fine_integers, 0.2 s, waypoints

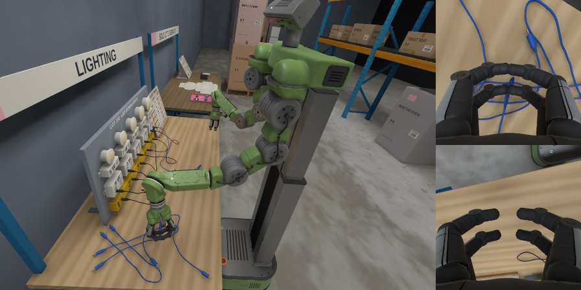R 272 -484 919, 0 0 -100, 18 98 0, 22, tips 18 -19 131, 18 19 131, -18 19 131, -18 -20 131. L 471 351 843, -11 25 -96, 91 41 0, 0, tips 18 5 131, 18 -5 132, -18 -7 132, -18 6 132. Base. Camera 321 857 1636, -6 -84 -54, -100 1 10
27153,-48444,91857,2813,31275,46,2244,1839,-1920,13081,1842,1925,13070,-1842,1887,13086,-1842,-1961,13069,47102,35080,84256,-15745,-24385,-2146,0,1785,450,13077,1842,-484,13153,-1842,-658,13184,-1842,617,13158,0,0,0

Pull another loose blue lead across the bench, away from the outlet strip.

27217,-48491,91818,2812,31269,45,2234,1839,-1951,13060,1842,1944,13071,-1842,1950,13081,-1842,-1949,13085,45710,36488,84856,-15042,-24676,-2066,0,1807,-1135,11898,1842,1955,11163,-1842,1890,11196,-1842,-1898,11194,-15,8,4
